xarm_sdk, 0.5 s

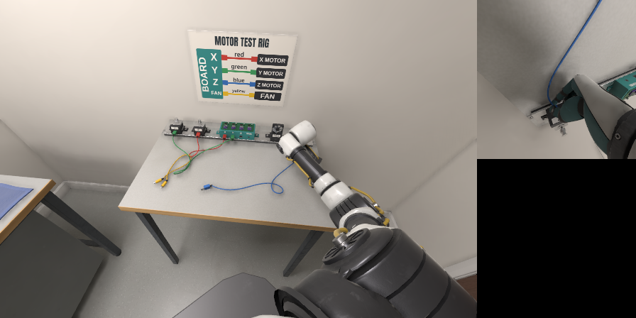R 448 -660 39, 20 -88 -43, 40 48 -79, 0, tips 15 37 124, 16 53 126, 7 43 72, -10 41 64, -21 39 58. Base. Head -34 45. Camera 75 -52 631, 56 -40 -72, -56 -83 2
arm.set_servo_cartesian([447.7, -659.6, 38.9, -118.8, 26.4, 179.2])
arm.set_gripper_position(0)
arm.move_thumb(14.6, 36.7, 124.3)
arm.move_index(16.4, 52.7, 125.6)
arm.move_middle(6.5, 43.3, 72.1)
arm.move_ring(-9.9, 40.6, 64.0)
arm.move_little(-21.4, 39.1, 58.1)
base.move(0.0, 0.0, 0.0)
head.move(-34.3, 44.5)

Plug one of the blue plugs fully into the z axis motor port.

arm.set_servo_cartesian([452.8, -662.7, 40.9, -118.7, 26.4, 179.2])
arm.move_thumb(16.9, 51.9, 119.3)
arm.move_index(19.4, 36.4, 119.6)
arm.move_middle(6.5, 43.4, 66.4)
arm.move_ring(-9.8, 40.7, 58.3)
arm.move_little(-20.8, 40.0, 53.5)
